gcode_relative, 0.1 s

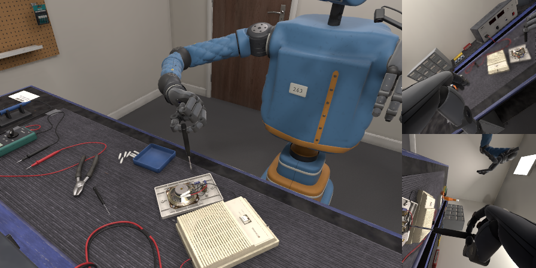R 655 -190 182, 90 32 -30, -19 90 40, 0, tips 17 34 108, 25 55 109, 6 45 64, -14 43 56. L 439 201 280, 0 0 -100, -100 0 0, 96, tips 17 13 122, 29 -106 123, 6 -107 125, -18 -107 121. Camera 1105 159 548, -69 -46 -55, -55 83 0

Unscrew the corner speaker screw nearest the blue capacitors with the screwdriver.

T1 G91 G1 X-0.3 Y1.6 Z0.6 A-0.5 B-0.1 C0.3 S0.0
T1 M100 (thumb) 0.0 -2.0 0.0
T1 M100 (index) 1.0 2.0 0.0
